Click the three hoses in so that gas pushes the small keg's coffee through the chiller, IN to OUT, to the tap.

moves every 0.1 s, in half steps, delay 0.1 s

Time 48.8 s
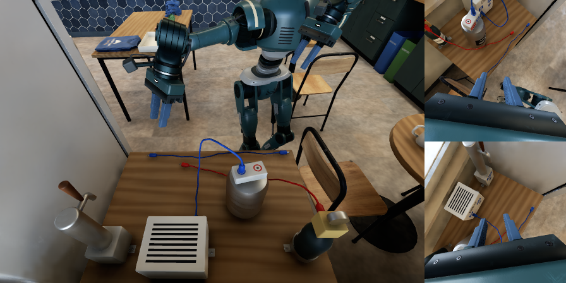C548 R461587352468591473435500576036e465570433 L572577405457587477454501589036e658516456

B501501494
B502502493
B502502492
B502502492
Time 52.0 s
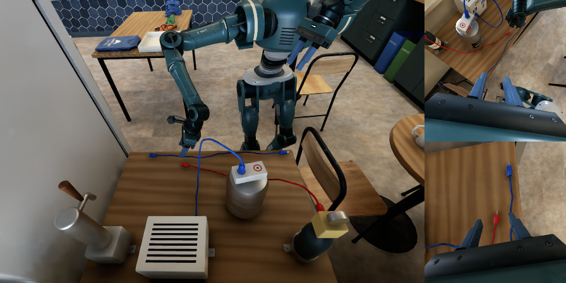C548 R463660383457590496491500600057e461574446 L568577404456587480460501592036e658516449

R504544505
R501528502
R500514500
hold
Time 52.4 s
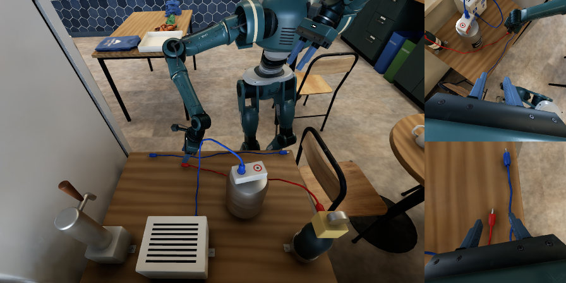C548 R464671385457590497492500600057e463580444 L568577404456587480460501592036e658516449

R500500500
hold
hold
R499518498499500498500
R499538496499502496500
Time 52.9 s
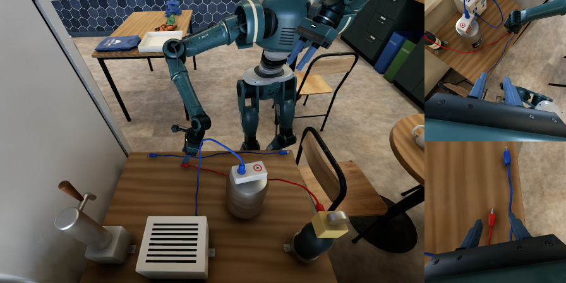C548 R464671384457590497492500600057e463580444 L568577404456587480460501592036e658516449

R499548496501502496500
R501546497
R502538499e510516486
R500526500
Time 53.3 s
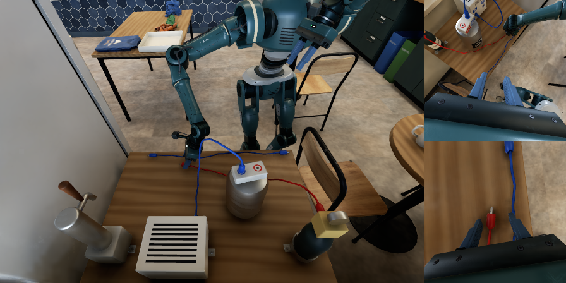C548 R464681384460591497493500600057e465585442 L568577404456587480460501592036e658516449

hold
hold
R500500500
hold
R500500500500500500460
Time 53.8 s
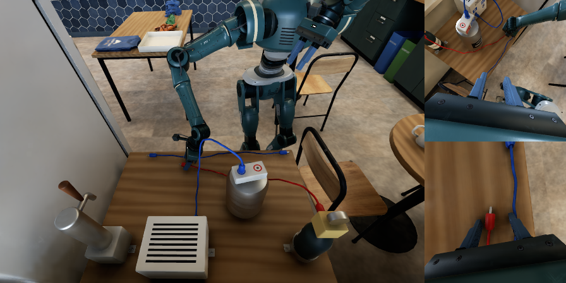C548 R464683384460591497493500600057e466586440 L568577404456587480460501592036e658516449

R500500500500500500460
R500500500500500500460
R500500500500500500460
R500500500500500500464
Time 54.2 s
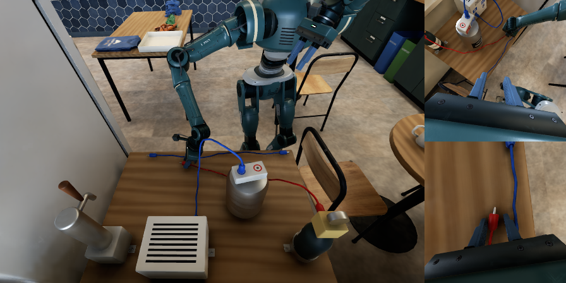C548 R464683384460591497493500600031e466586440 L568577404456587480460501592036e658516449

hold
hold
hold
hold
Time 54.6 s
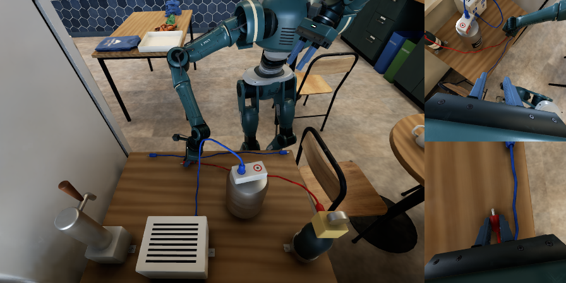C548 R464683384460591497493500600018e466586440 L568577404456587480460501592036e658516449

hold
hold
hold
R500500500500500500510
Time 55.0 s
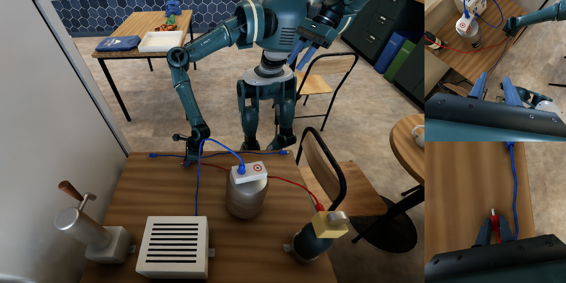C548 R464683384460591497493500600018e466586440 L568577404456587480460501592036e658516449

R500500500500500500509
hold
hold
hold
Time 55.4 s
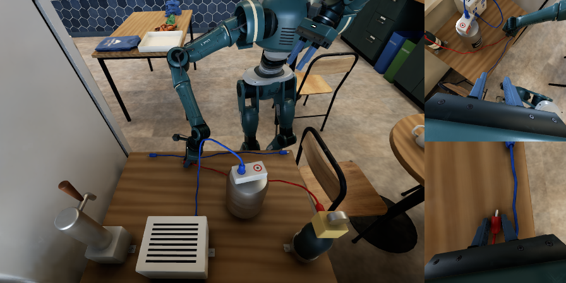C548 R464683384460591497493500600027e466586440 L568577404456587480460501592036e658516449

R504500501
R509500501
hold
R502500499
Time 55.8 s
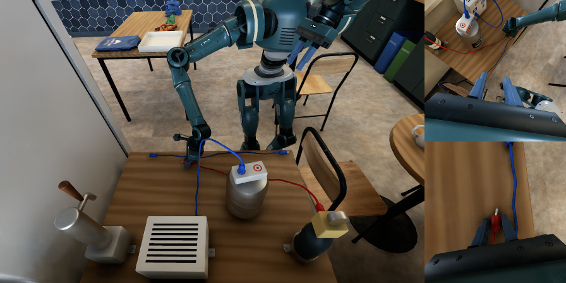C548 R465683384460591497493500600027e466586440 L568577404456587480460501592036e658516449

hold
hold
hold
R500500500500500500473
hold
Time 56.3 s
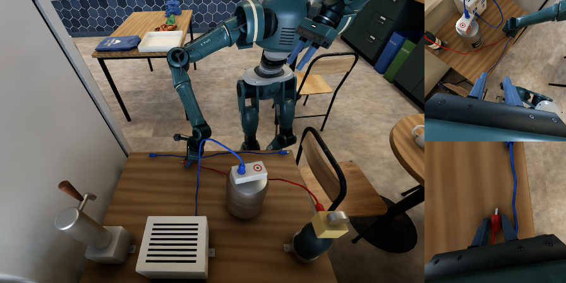C548 R465683384460591497493500600027e466586440 L568577404456587480460501592036e658516449

hold
hold
hold
hold
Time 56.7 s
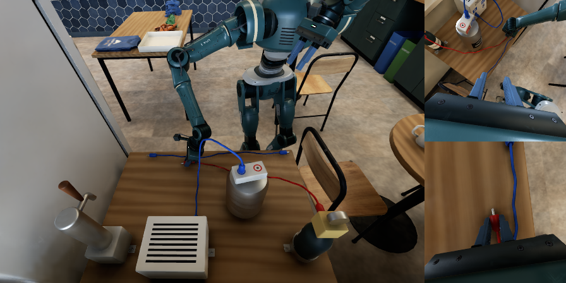C548 R465683384460591497493500600018e466586440 L568577404456587480460501592036e658516449

hold
hold
hold
R500500500500500500510
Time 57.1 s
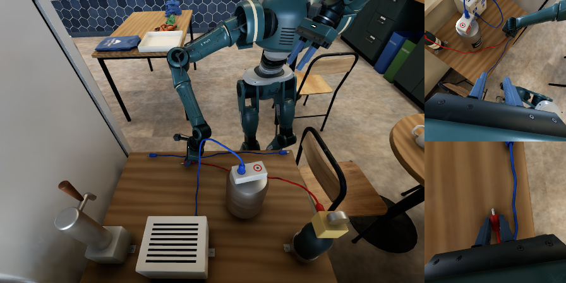C548 R465683384460591497493500600018e466586440 L568577404456587480460501592036e658516449

R500500500500500500509
hold
hold
hold
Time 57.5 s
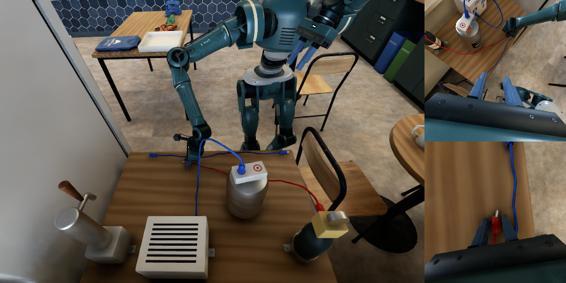C548 R465683384460591497493500600027e466586440 L568577404456587480460501592036e658516449

R504500501
R506500500
hold
R502500499
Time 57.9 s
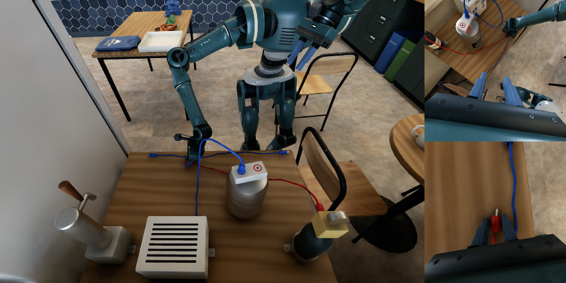C548 R466683384460591497493500600027e466586440 L568577404456587480460501592036e658516449

hold
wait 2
R500500500500500500473
hold
hold
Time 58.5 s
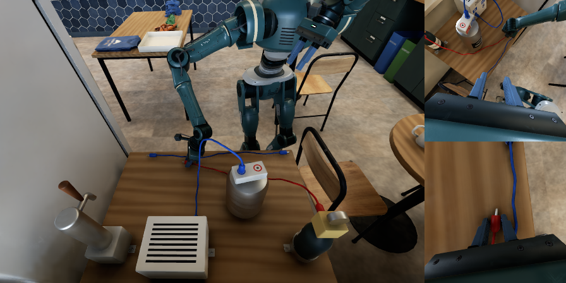C548 R466683384460591497493500600022e466586440 L568577404456587480460501592036e658516449

hold
hold
hold
hold
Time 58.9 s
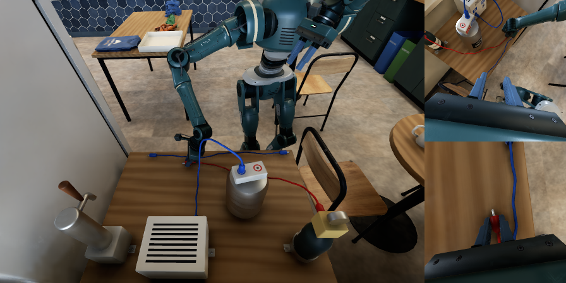C548 R466683384460591497493500600018e466586440 L568577404456587480460501592036e658516449

hold
hold
R501480502
R506458505
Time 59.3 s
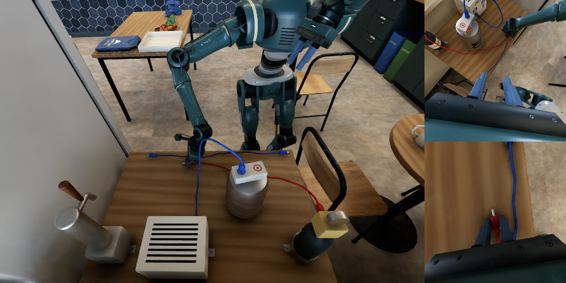C548 R466683384460591497493500600018e466586440 L568577404456587480460501592036e658516449

R521430512501502496500
R538414520501506489500
R559404519500516473500
R576404514499526458500
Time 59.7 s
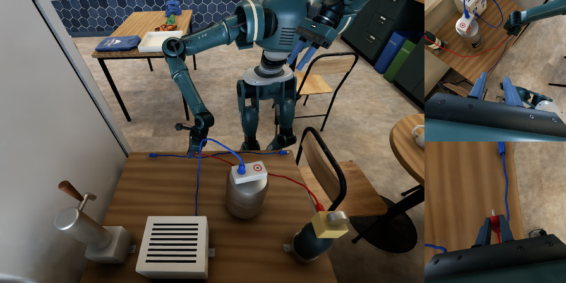C548 R471668387465593498496501600018e463579444 L568577404456587480460501592036e658516449

R583412503498530448500
R585418490495532445500
R585424477493534444500
R582426468489534445500
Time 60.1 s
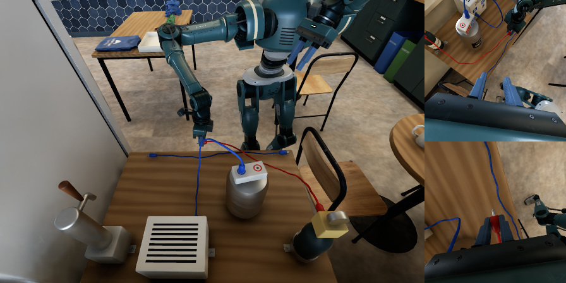C548 R488650387500600499518501598018e460568450 L568577404456587480460501592036e658516449

R579428456485534446500
R578430448481532445500
R576428441477532446500
R574428435474532450500
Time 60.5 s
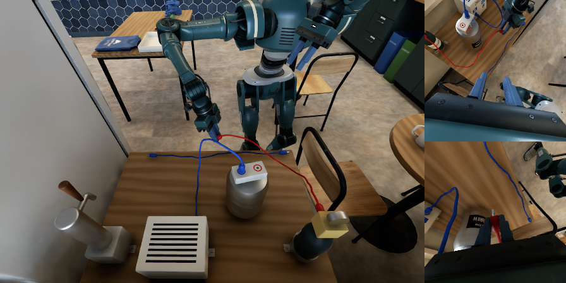C548 R505635378536592484541500591018e459564453 L568577404456587480460501592036e658516449

R573430425472534452500
R570432415471534455500
R569432407467532456500
R566436402467530460500
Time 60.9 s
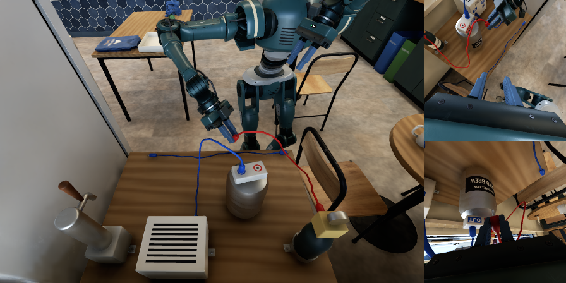C548 R520620362557570456561500579018e459565453 L568577404456587480460501592036e658516449

R557448402469526468500
R549464409473520475500
R539486425483514485500
R528504441491508492500
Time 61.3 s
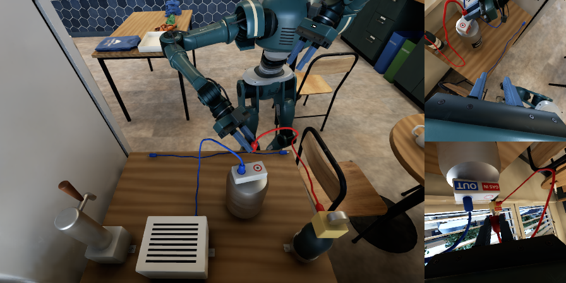C548 R531610342560545434574499568018e462573444 L568577404456587480460501592036e658516449

R514518464
R505520484
R501514496
hold
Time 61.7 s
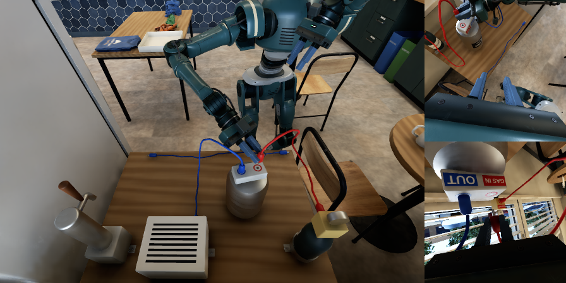C548 R534613336560543432575499566018e465579438 L568577404456587480460501592036e658516449

hold
hold
hold
hold
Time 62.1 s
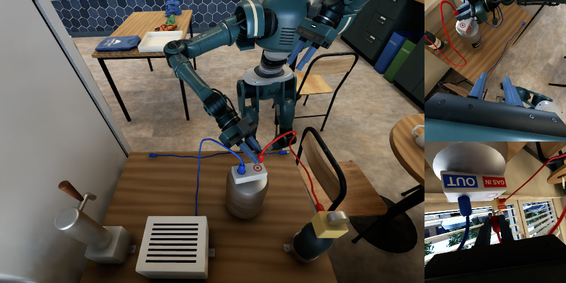C548 R534613336560543432575500566018e466579438 L568577404456587480460501592036e658516449

hold
hold
R501508502497500499500
R500516506497500497500
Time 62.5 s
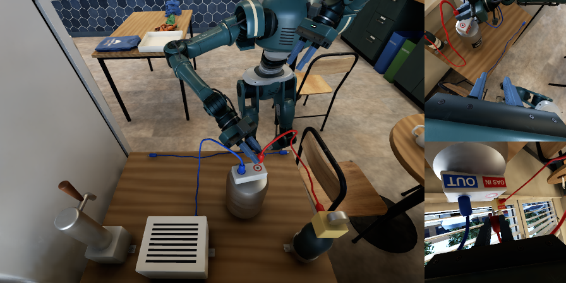C548 R534613336560543432575500566018e466579438 L568577404456587480460501592036e658516449

R500520506497500497500
R501518504
R503518501
R500520500e501500497
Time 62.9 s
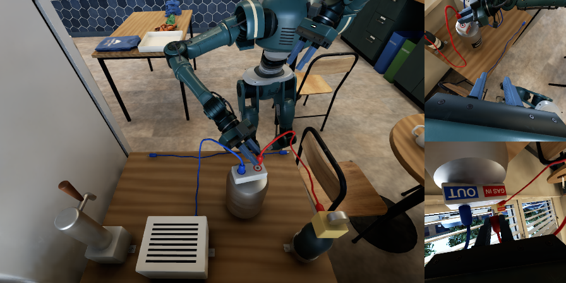C548 R534617337560540431575500566018e465580439 L568577404456587480460501592036e658516449

R500520500
R500518500501500502500
R500520500503500501500
R500520500503500501500
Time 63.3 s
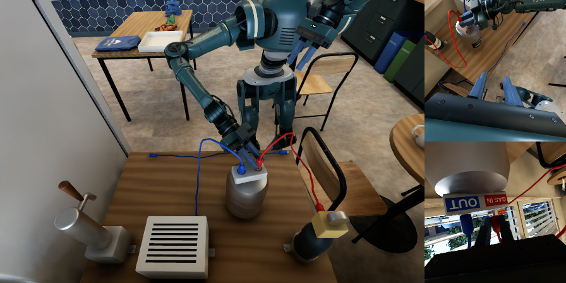C548 R535621337560541431575500566018e466581438 L568577404456587480460501592036e658516449

hold
hold
hold
R500528500505500503500
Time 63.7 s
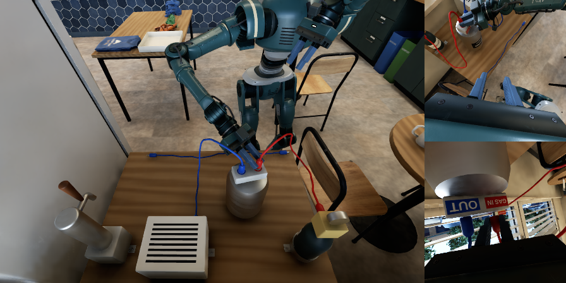C548 R535622336560541431575500566018e466581438 L568577405456587480460501592036e658516449

R500538500
R500542500
R500548500
R502548499510498505500
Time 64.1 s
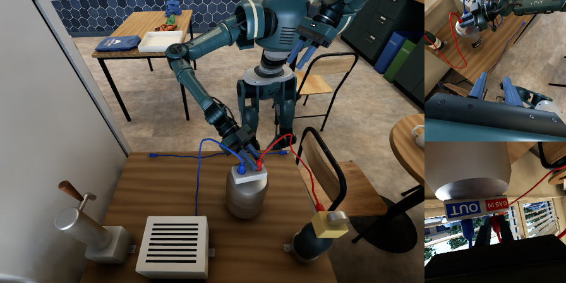C548 R535623336560539430576501565018e467582437 L568577405456587480460501592036e658516449

R502544499513498507500
R500530500508498506500
R500520500505500503500
R500506500502500499500
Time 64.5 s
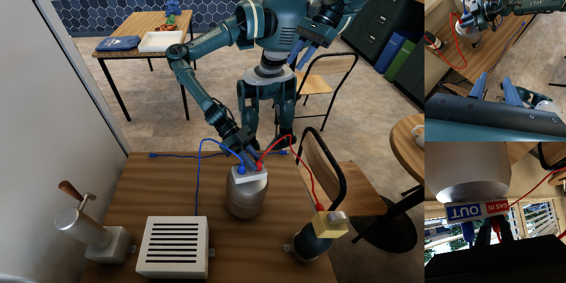C548 R535624336560541431575500566018e467582437 L568577405456587480460501592036e658516449

R500496500499500498500
R500494500
R500494500497500499500
hold
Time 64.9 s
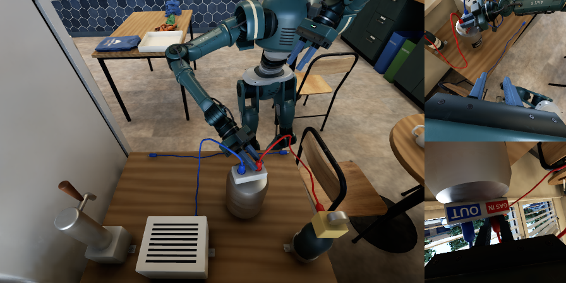C548 R535624336560540431575500566018e466582438 L568577404456587480460501592036e658516449

hold
hold
R500494500499500498518
hold
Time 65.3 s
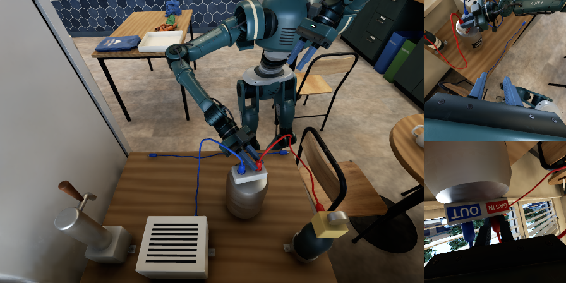C548 R535624336560540431575500566019e466582438 L568577404456587480460501592036e658516449

hold
hold
hold
hold
R496496508
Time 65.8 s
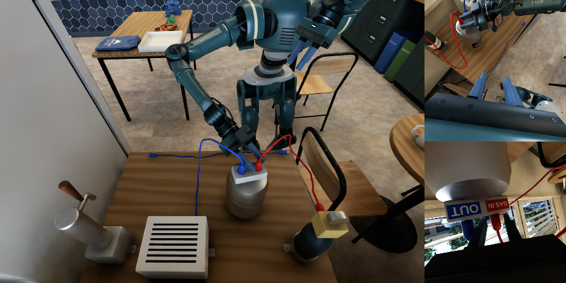C548 R534623336561539431575499566036e466582438 L568577404456587480460501592036e658516449

R485488517
R485480526504498505500
R498476528509498510500
R512474526515500514500
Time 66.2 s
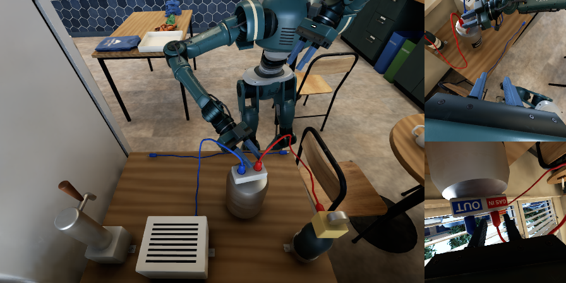C548 R532621340560540431575500566036e464579441 L568577404456587480460501592036e658516449

R528482537525500519500
R545492555534500527500
R554498571536500533500
R554500590536502533500
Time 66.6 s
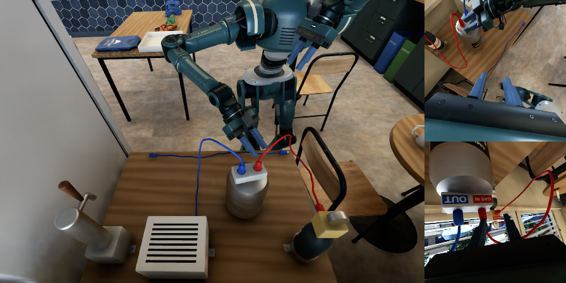C548 R538617348554559440575499567036e464575440 L568577404456587480460501592036e658516449

R545500603532502530500
R535500604528500523500
R527498592522500518500
R520500576516500512500
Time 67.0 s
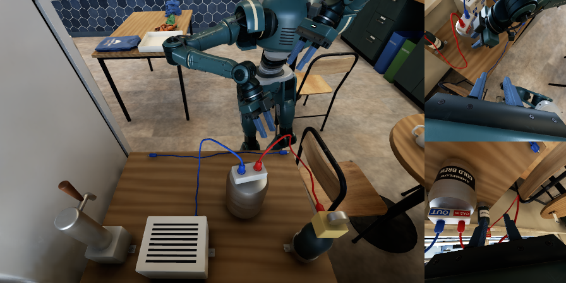C548 R547617368539581455575500566036e466575437 L568577404456587480460501592036e658516449

R515500560511500507500
R507500542
R504500526503498501500
hold
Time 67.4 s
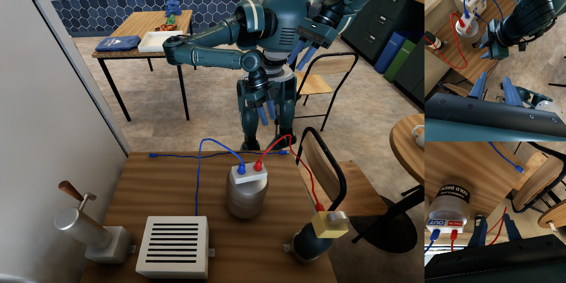C548 R550617381533586462576500565036e466574436 L568577404456587480460501592036e658516449

hold
hold
hold
B498497504
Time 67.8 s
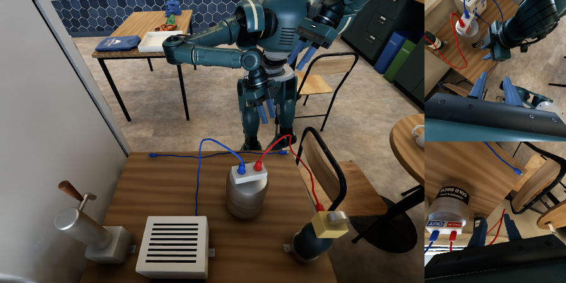C548 R551617382533586462575500566036e466574437 L568577404456587480460501592036e658516449

B495492510
B491487517
B488482524
B486478530
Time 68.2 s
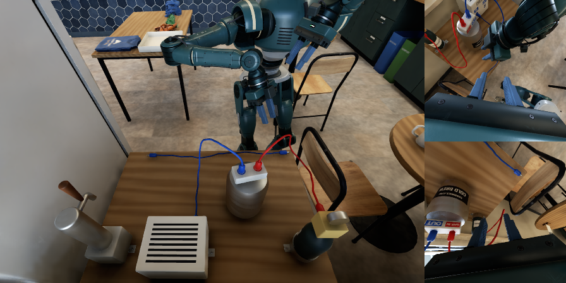C548 R551617382534587464573500569036e464574435 L567577405456587479457501590036e656516452

B484474535
R500500500 B481470539
B479467543
B478464547
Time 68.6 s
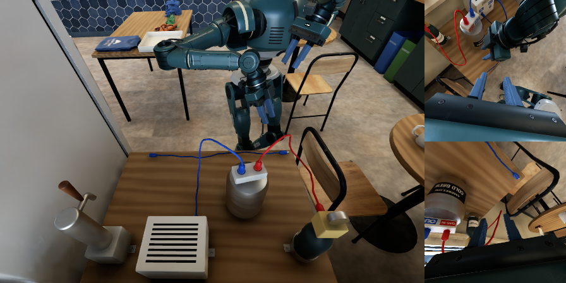C548 R550617383538587467565500576036e459574426 L565577407459587474448500585036e648516463

B477462550
B476461552
B476460552
B475460553
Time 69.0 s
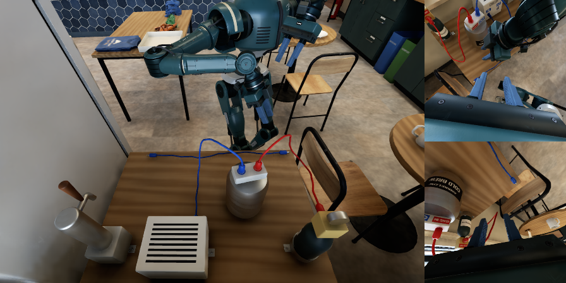C548 R550617384542587473553500585036e454574414 L560577410463587468436501577036e635516477

B476460553
B477462551
B478464548
B479466544
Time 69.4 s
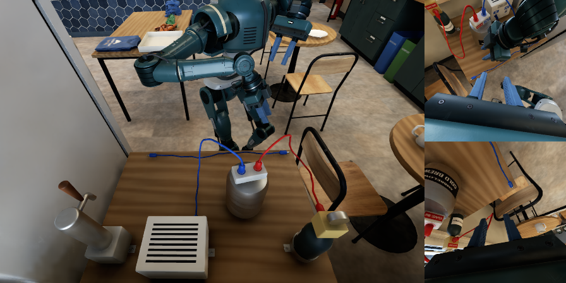C548 R549617385546587480540500592036e450574399 L556577412468587463425501566036e620516489

B480469541
B482472537
B485477532
B488481526
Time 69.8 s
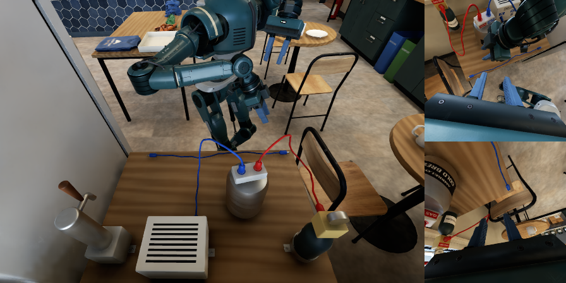C548 R549617385548586486529500596036e448574388 L552577413473587460418501557036e606516498

B491486519
B494490513
B497495507
hold
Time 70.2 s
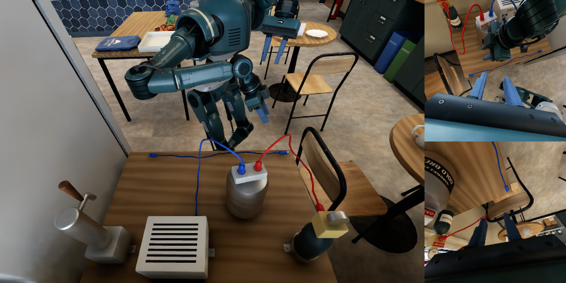C548 R549617385549586488524500597036e448574382 L550577413475587458415501553036e598516501

hold
hold
hold
R495512504502498508500
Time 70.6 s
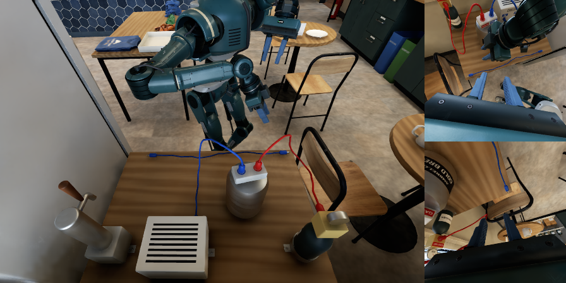C548 R549617385549586488524500597036e448574381 L550577413475587458415501552036e598516501

R489526506503496516500
R473538508506492532500
R453542511510488545500
R433544513511486555500
